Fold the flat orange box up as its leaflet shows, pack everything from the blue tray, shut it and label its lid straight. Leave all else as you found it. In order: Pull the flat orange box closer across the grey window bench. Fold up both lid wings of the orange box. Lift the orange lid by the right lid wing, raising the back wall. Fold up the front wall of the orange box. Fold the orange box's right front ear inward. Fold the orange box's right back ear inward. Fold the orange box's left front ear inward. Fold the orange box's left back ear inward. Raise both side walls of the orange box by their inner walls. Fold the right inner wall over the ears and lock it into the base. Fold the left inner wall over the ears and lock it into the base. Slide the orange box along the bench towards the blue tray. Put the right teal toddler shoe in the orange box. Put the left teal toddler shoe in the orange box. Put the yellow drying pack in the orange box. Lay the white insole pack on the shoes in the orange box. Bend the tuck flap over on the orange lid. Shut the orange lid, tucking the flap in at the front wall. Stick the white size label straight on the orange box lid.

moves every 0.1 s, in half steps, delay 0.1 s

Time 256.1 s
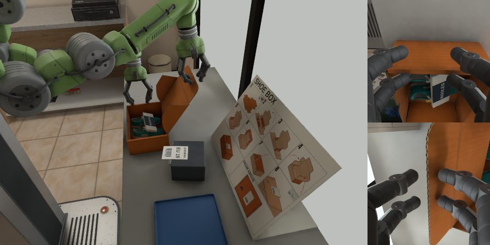C539 R510601441514599503403514481022t518481646i518519646m482519646r482482646e443559394 L452642468505597476598500519048t518532647i518468647m482468646r482531646e379592452

R476506494499500498500t500504499i500494498m500495499r500505499 L499508498
R468490493500500497500t500502500i500498500m500499500r500501500 Lm500499501r500501501
R462482492500500497500t500504500i500497500m500496500r500503500
R461480491500500497500t500501500i500500501m500499500r500500501 Lr500502501
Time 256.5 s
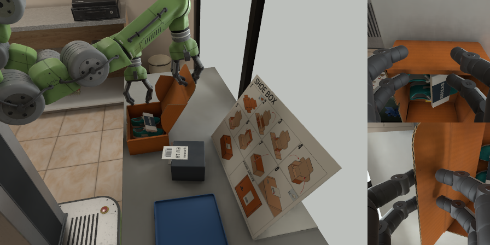C539 R505601440515599503403515481017t518483646i518516646m482517646r482483646e439563392 L452642468505597476598500519048t518532647i518468647m482468646r482531646e379592452

R462480492t500505498i500493498m500493498r500507498 Lm500500502
R465482493499500498500t500509496i500487495m500487495r500513495
R478488495t500510496i500485494m500485494r500515494 Lr500503501
hold
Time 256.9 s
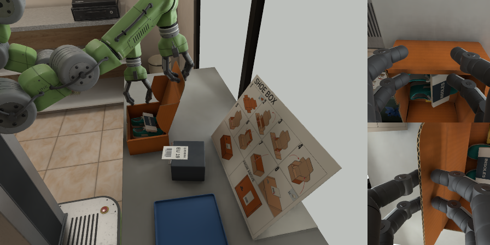C539 R497598438517598503403518481003t518490644i518509644m482509643r482490644e433565390 L452642468505597476598500519048t518532647i518468647m482468646r482531647e379592452

Rt500506498i500491496m500491497r500510496
hold
hold
Lm500499501
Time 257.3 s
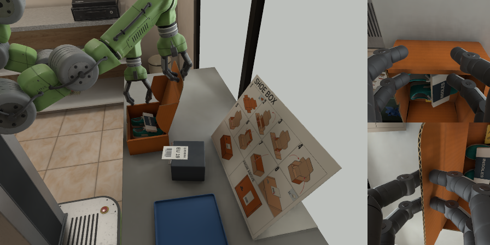C539 R497597438517599503403517481001t518491644i518508644m482508644r482491644e432565390 L452642468505597475598500519048t518532647i518468647m482468647r482531647e380592452

hold
Lr500504501
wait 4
Rm500491496 Lr500504500
hold
hold
R483494496502500493500 Lm500498501r500503501
R468492493503500487500i500491497
R462494492503500482500
R465500493504500476500i500492497 Lm500499501
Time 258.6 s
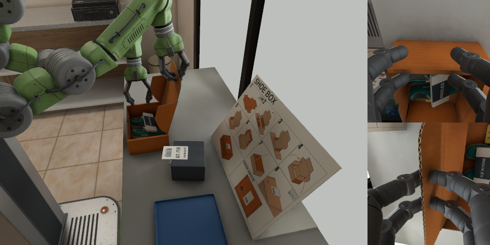C539 R494597438521598504404521482000t518491644i518507643m482507644r482491644e429567388 L453642468505597475598500519048t518532647i518468647m482467647r482533646e380592452

R471504493505500472500
R475508495507500468500
R478514495506500466500
R478518495506500466500m500493497 Lr500501500
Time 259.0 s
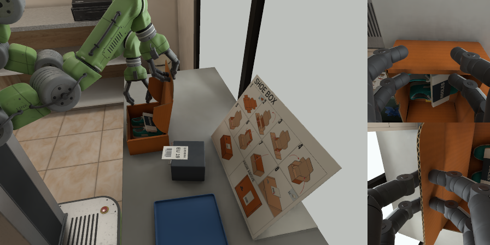C539 R489596437541591508411541483001t518490644i518507644m482507643r482490644e418578383 L452642468505597476598500519048t518532647i518468647m482468647r482533647e380592452

R478524495506500466500
R479530494506500466500t500508497i500495498m500494498r500512495
R483540496505500465500
R490548498504500468500t500509496i500498500m500497499r500514494 Lr500500501
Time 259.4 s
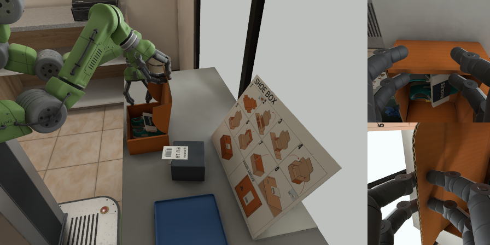C539 R485597436562577512424564486000t518489645i518505642m482505642r482489645e407590377 L452642468505597476598500519048t518532647i518468647m482469646r482534647e380592452

R499550498504500473500 Lr500499500
R508552501505500481500 Lm500497501
R514548501503500485500 Lr500499500
R514542501501500489500 Lr500499500
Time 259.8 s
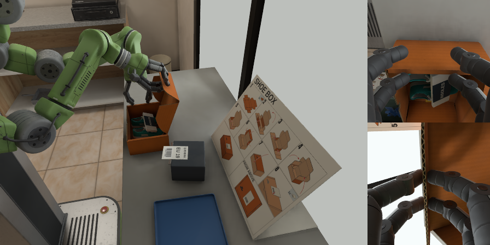C539 R485604436577562515439578489000t518490644i518505643m482505643r482491644e399601370 L452642468505597476598500519048t518532647i518468647m482468646r482533647e380592452

R508530501501500492500i500495498m500495498r500511495
R504516499500500497500
Lr500499501
R499506498
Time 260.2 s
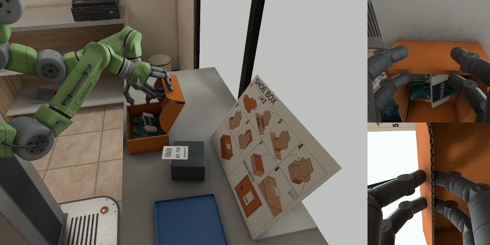C539 R487609436581557515444582489000t518491644i518507644m482507643r482491644e398604368 L452642468505597476598500519048t518532647i518468647m482468646r482533646e380592452

Rt500506498r500509496
Rt500505498i500496498m500496498r500508497 Lr500499500
R499504498t500504498i500497499m500496499r500507497
Ri500498499m500498499r500506498
R499502498498500504500t500502499i500499500r500504499 Lr500498500
R504490499496500517500t500501500m500499500r500501500
